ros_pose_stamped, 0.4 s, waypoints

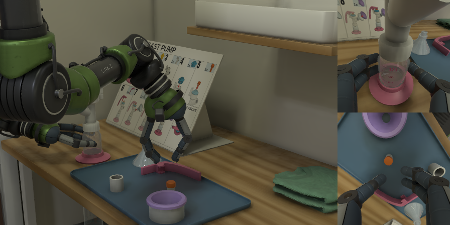R 463 -191 903, 0 1 -100, -58 82 1, 25, tips 0 -21 145, 12 20 146, -12 20 147. L 541 137 854, 77 -56 -31, -59 -80 -1, 44, tips 0 30 144, 12 -31 146, -12 -31 146. Base. Camera -460 -938 1334, 75 60 -27, 62 -79 -2
right_pose: {position: {x: 0.4625, y: -0.1913, z: 0.9027}, orientation: {x: 0.302, y: -0.953, z: -0.003, w: 0.001}}
right_gripper: {position: 0.0248}
right_thumb: {thumb_x: 0.0000, thumb_y: -0.0215, thumb_z: 0.1453}
right_index: {index_x: 0.0115, index_y: 0.0204, index_z: 0.1464}
right_middle: {middle_x: -0.0115, middle_y: 0.0204, middle_z: 0.1466}
left_pose: {position: {x: 0.5406, y: 0.1370, z: 0.8536}, orientation: {x: 0.768, y: -0.255, z: 0.558, w: 0.181}}
left_gripper: {position: 0.0435}
left_thumb: {thumb_x: 0.0000, thumb_y: 0.0297, thumb_z: 0.1440}
left_index: {index_x: 0.0115, index_y: -0.0311, index_z: 0.1462}
left_middle: {middle_x: -0.0115, middle_y: -0.0307, middle_z: 0.1464}
base: {forward: 0.0000, left: 0.0000, turn_left: 0.000}

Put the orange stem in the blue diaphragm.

right_pose: {position: {x: 0.4561, y: -0.2100, z: 0.8942}, orientation: {x: 0.289, y: -0.957, z: -0.001, w: 0.001}}
right_gripper: {position: 0.0252}
right_thumb: {thumb_x: 0.0000, thumb_y: -0.0212, thumb_z: 0.1451}
right_index: {index_x: 0.0115, index_y: 0.0205, index_z: 0.1464}
right_middle: {middle_x: -0.0115, middle_y: 0.0200, middle_z: 0.1465}
left_pose: {position: {x: 0.5408, y: 0.1364, z: 0.8538}, orientation: {x: 0.768, y: -0.258, z: 0.557, w: 0.184}}
left_gripper: {position: 0.0288}
left_thumb: {thumb_x: 0.0000, thumb_y: -0.0034, thumb_z: 0.1309}
left_index: {index_x: 0.0115, index_y: -0.0011, index_z: 0.1363}
left_middle: {middle_x: -0.0115, middle_y: 0.0002, middle_z: 0.1355}
